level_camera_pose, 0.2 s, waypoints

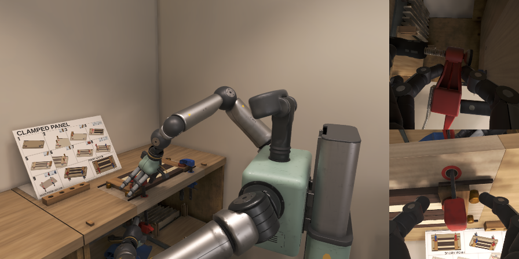R -202 496 1044, -35 90 25, -59 0 -81, 65, tips 0 -42 145, 23 102 130, 0 40 146, -23 102 130. L -238 699 1062, -1 14 99, 7 -99 14, 18, tips 0 16 144, 23 -78 145, 0 -19 146, -23 -78 145. Base. Camera 1413, 0 24 97, 100 -1 0
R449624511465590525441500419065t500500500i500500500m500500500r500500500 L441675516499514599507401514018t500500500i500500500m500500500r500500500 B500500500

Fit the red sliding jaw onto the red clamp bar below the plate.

Rt500499500r500501498 L441677516499514599507401514003t500483492m500540476
